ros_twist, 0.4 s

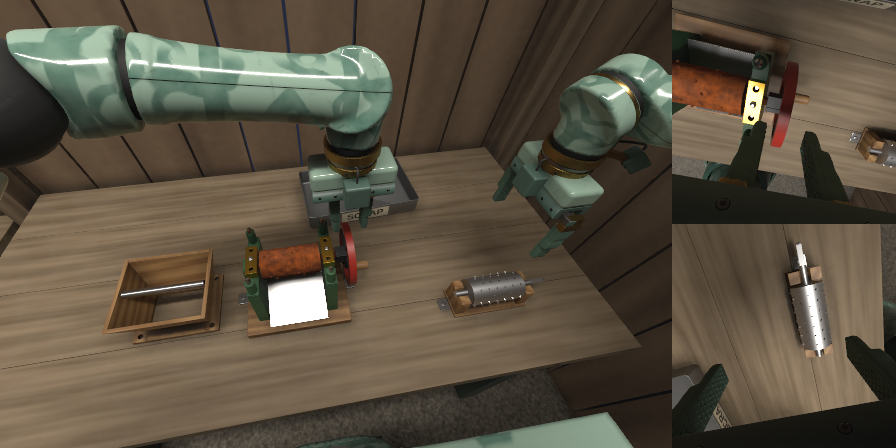R 410 -358 198, 0 0 -100, -100 -1 0, 110. L 437 -76 216, 0 -1 -100, 1 -100 1, 33. Base. Head -8 51. Camera 146 -11 577, 62 -9 -78, -14 -99 0

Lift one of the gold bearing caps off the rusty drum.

right_twist: {linear: {x: 0.000, y: 0.000, z: 0.000}, angular: {x: 0.00, y: 0.00, z: 0.00}}
right_gripper: {position: 0.110}
left_twist: {linear: {x: 0.004, y: 0.002, z: -0.111}, angular: {x: 0.01, y: 0.00, z: 0.01}}
left_gripper: {position: 0.033}
cmd_vel: {linear: {x: 0.000, y: 0.000}, angular: {z: 0.000}}
head: {pan: 0.00, tilt: 0.00}
